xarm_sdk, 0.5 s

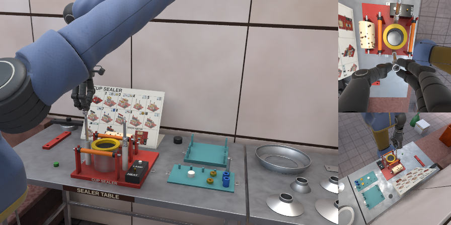R 603 -122 289, -4 -1 -100, -100 0 4, 8, tips 0 -16 176, 15 15 178, -15 15 178. Base. Camera -452 -700 659, 93 20 -32, 22 -97 4
arm.set_servo_cartesian([603.1, -122.0, 288.8, 177.6, -0.4, -89.9])
arm.set_gripper_position(47)
arm.move_thumb(0.0, -16.2, 176.3)
arm.move_index(15.2, 14.6, 178.4)
arm.move_middle(-15.2, 14.9, 177.7)
base.move(0.0, 0.0, 0.0)

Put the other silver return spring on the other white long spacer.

arm.set_servo_cartesian([602.2, -122.3, 249.1, 177.9, -0.7, -89.9])
arm.set_gripper_position(0)
arm.move_thumb(0.0, -6.7, 172.4)
arm.move_index(15.2, 6.7, 175.3)
arm.move_middle(-15.2, 8.1, 175.0)
base.move(0.0, -0.1, 0.0)
